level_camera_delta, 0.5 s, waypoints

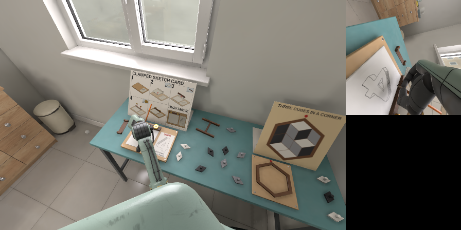R -175 701 540, 32 77 56, -87 0 49, 0, tips 23 45 129, 25 63 131, 8 54 76, -13 52 68. Base. Head 68 48. Camera 1500, 0 74 67, 100 0 0

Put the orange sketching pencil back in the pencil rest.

R460489491480493509500t501514495i505480481m500500500r500500500 B500500500
